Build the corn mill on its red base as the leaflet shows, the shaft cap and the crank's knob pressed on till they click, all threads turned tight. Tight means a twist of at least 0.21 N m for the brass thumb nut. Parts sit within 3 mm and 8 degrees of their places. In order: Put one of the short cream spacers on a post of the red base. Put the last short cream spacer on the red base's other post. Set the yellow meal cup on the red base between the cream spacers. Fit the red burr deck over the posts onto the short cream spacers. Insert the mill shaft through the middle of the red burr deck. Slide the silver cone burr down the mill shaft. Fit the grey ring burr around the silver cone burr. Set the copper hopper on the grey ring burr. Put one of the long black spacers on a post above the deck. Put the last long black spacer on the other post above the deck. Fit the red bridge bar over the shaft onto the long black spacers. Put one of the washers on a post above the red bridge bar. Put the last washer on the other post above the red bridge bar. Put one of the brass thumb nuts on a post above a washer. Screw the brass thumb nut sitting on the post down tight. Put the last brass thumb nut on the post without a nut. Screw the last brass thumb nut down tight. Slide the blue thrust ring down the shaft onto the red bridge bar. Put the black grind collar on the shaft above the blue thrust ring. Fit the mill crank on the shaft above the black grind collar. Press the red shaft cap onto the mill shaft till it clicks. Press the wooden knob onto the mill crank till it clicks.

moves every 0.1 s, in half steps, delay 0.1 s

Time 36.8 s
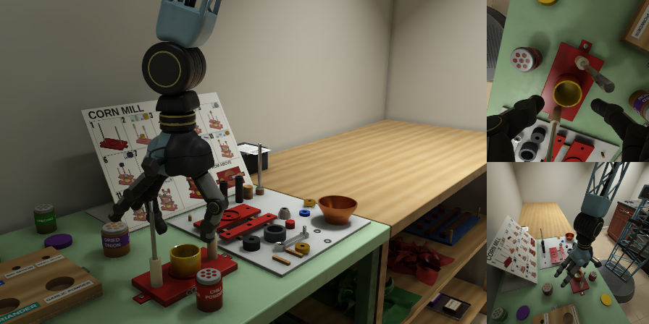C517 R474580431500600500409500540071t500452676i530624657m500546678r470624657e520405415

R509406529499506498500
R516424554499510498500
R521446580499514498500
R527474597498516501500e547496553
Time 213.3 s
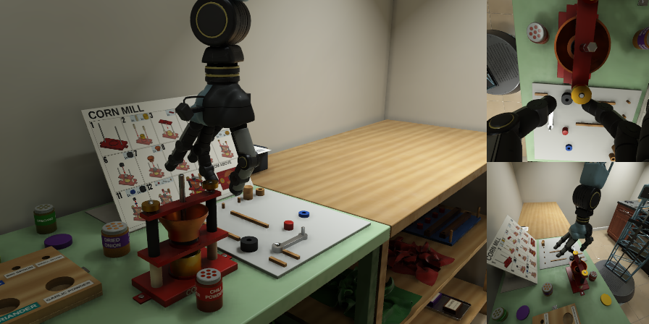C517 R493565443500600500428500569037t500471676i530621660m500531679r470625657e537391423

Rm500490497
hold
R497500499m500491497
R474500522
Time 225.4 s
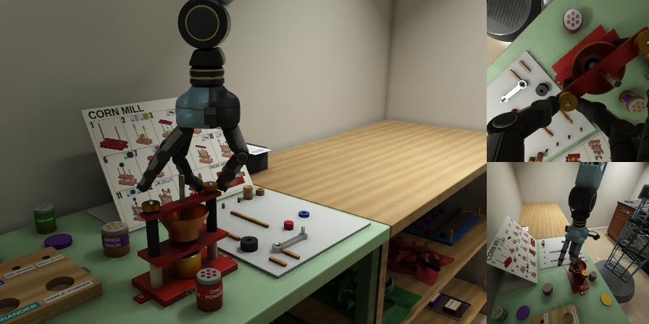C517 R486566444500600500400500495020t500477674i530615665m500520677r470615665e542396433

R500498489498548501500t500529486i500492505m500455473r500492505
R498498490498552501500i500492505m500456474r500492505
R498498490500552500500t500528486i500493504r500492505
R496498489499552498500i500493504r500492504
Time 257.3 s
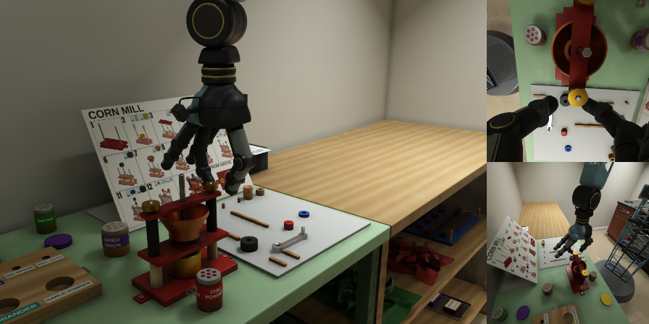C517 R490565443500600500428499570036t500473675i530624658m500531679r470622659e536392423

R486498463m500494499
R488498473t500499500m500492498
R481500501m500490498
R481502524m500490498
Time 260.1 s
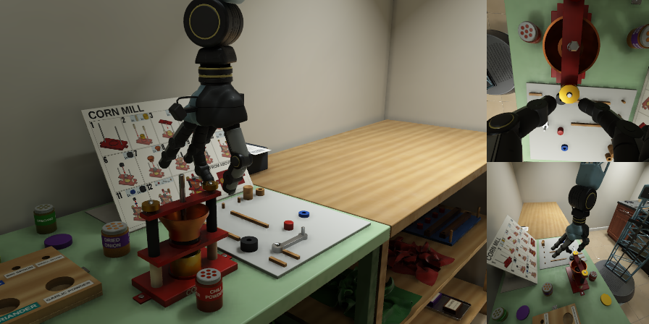C517 R488565448500600500428500569031t500470676i530625657m500525677r470622659e537394426

R481498466m500503501
R472500464t500504499m500503501
R461502476t500505499
R465500487t500507498
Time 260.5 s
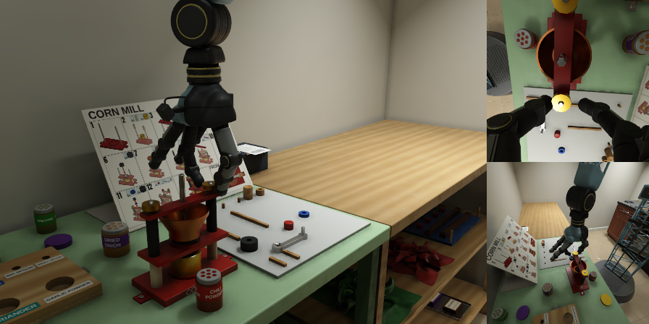C517 R484565444500600500428500569038t500466677i530625657m500526678r470622659e534395424

R504500471t500508498
R545500455t500509498
R549498471t500505499
R526498505t500499500e516494515
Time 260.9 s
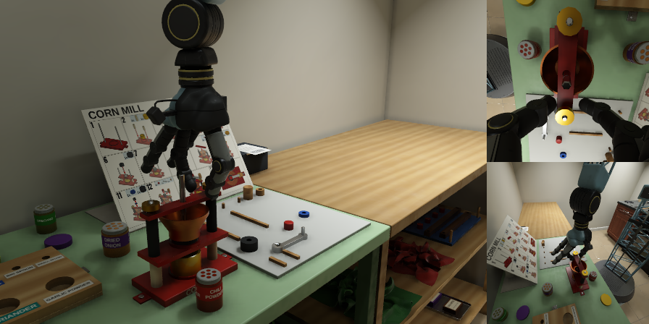C517 R484566439500600500428500570032t500472675i530625657m500527678r470622659e532393420

R516502530e519504529
R526502535m500495499e521502526
R536498523m500494498
R531498514m500493498
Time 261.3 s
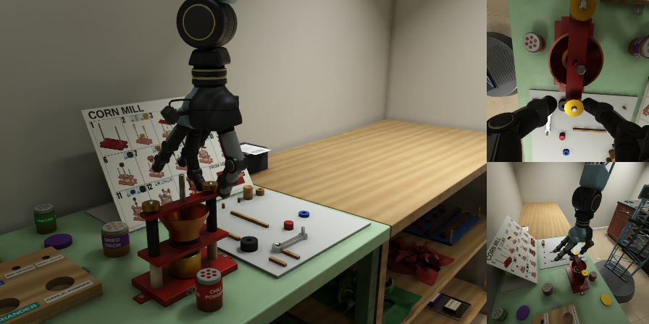C517 R488566442500600500428500569038t500471675i530625657m500532679r470622659e535392423

R493500533m500491498
R457502550m500491498
R456500531m500496499
R478500493m500501500
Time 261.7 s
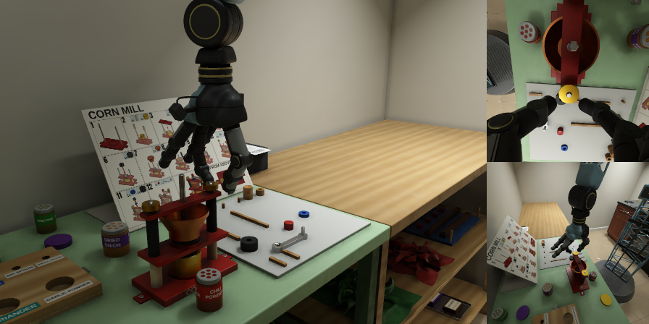C517 R488565448500600500428500570031t500471675i530625657m500525678r470622659e537394427

R481498466t500502500m500503501
R471500462t500503500
R461500476t500505500
R460500491t500507499
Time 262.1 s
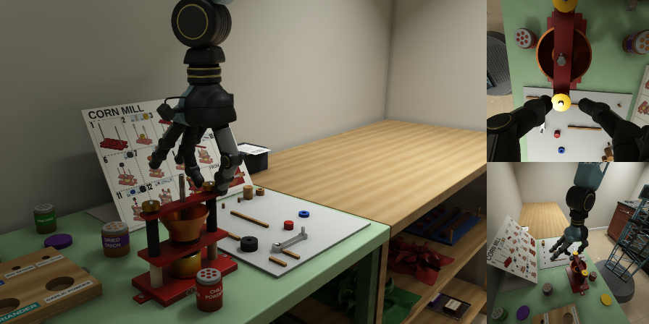C517 R484565444500600500428500569038t500465677i530625657m500527678r470622659e535395424

R474500499t500508498
Rt500510498
R497500503
Rt500509498
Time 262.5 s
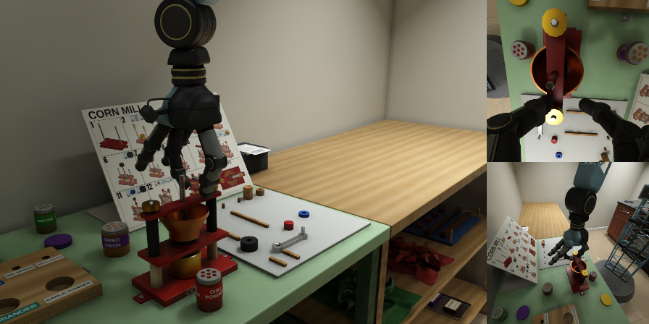C517 R478566443500600500428500570037t500467677i530625657m500527678r470622659e532396423

hold
Rt500508498
R514500493
R545500466t500508498
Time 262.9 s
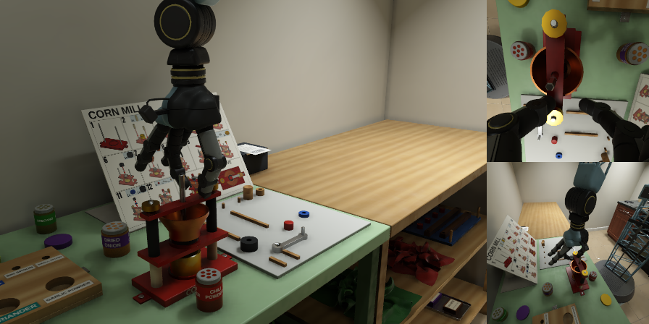C517 R478566443500600500428500570035t500469676i530625657m500527678r470622659e532396423

R560498461
R541498485t500501500
R517498517t500496501
R519502534t500495501m500494498
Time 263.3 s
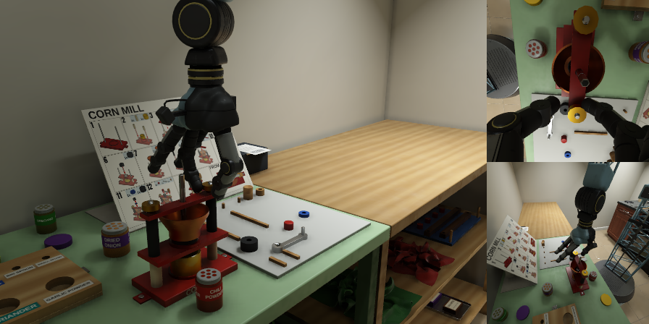C517 R486565437499600500428499569033t500476675i530625657m500533679r470622659e533392420

R530500529t500495501m500494498
R537498514m500493498
R518500519m500492498
R477500543m500490498
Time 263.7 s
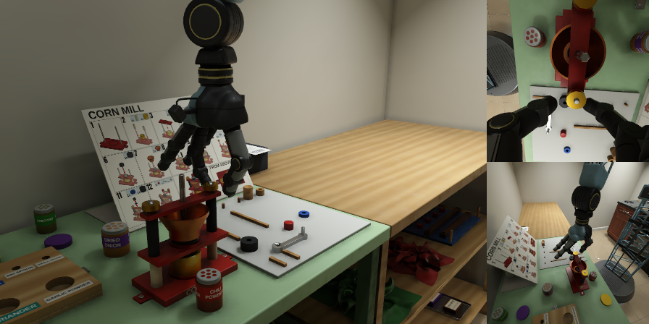C517 R491565443500600500428500569038t500471676i530625657m500533679r470622659e537392423

R455502546m500491498
R463500516m500499500
R483500478m500503501
R477498462m500504501e485498482
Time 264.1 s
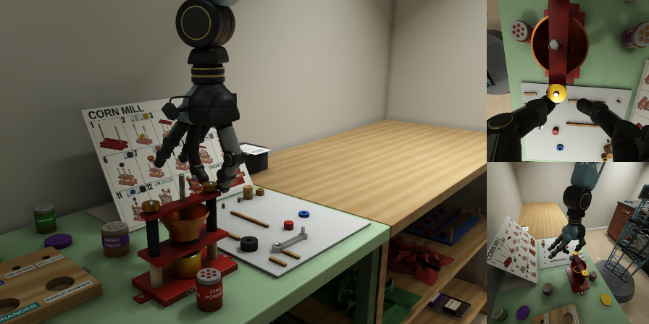C517 R486566449501600500428501569032t500468676i530625657m500523677r470622659e537395427

R466500466t500504499
R456500480
R477500483t500508498
R522500462t500509498
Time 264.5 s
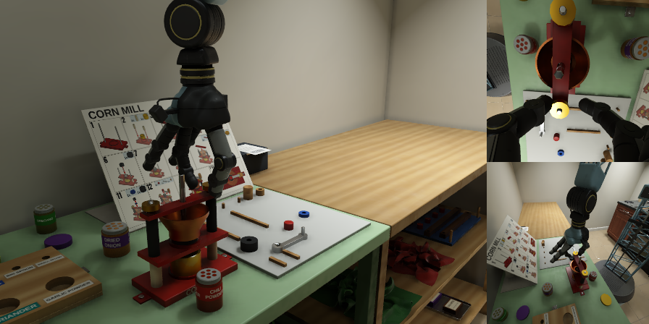C517 R481566443500600500428500569039t500465677i530625657m500527678r470622659e533395423

R550498458t500509498
R541498483t500503499
R520498518t500499500
R520502535t500497501
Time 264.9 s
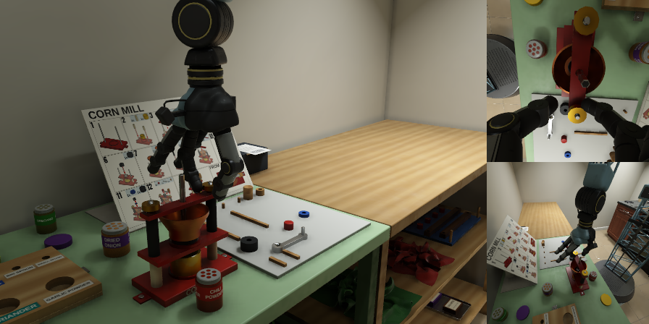C517 R486565437499600501428499569036t500473675i530625657m500532679r470622659e533392420

R531500531m500494499
R535498515m500493499
R517500517m500492498
R475502541m500490498
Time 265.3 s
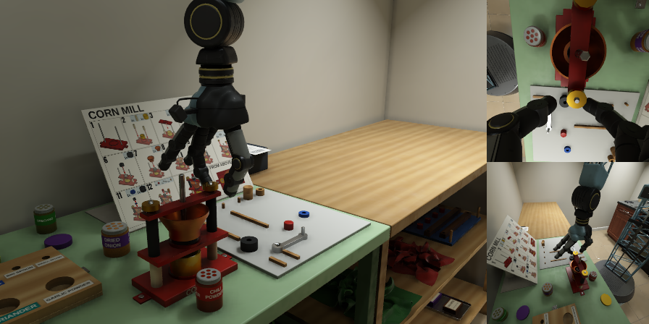C517 R491565443500600500428500570039t500471676i530625657m500533679r470622659e537392424

R453502545m500491498
R463500516m500499500
R483500478m500503501
R477498462t500504499
